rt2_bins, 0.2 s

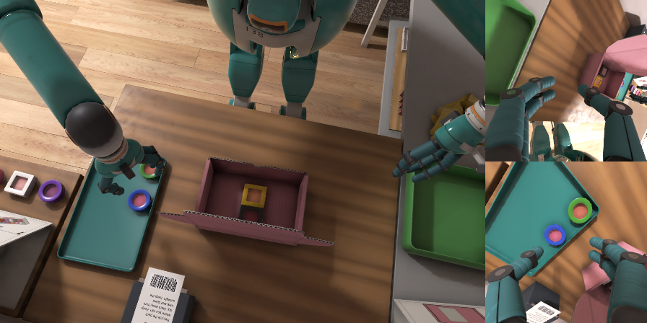R 523 -251 105, 0 2 -100, -70 72 1, 70, tips 0 -44 145, 12 43 146, -12 43 147. L 457 298 172, 31 -43 -85, 28 -81 52, 34, tips 0 26 146, 12 -25 146, -12 -24 147. Base. Camera 751 19 817, -39 -6 -92, -14 99 -1

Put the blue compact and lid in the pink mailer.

0 134 123 121 126 128 176 112 128 128 128 128 128 128 128 128 128 128 128 128 128 128 128 186 128 128 128 128 128 128 128 128 128 128 128 128
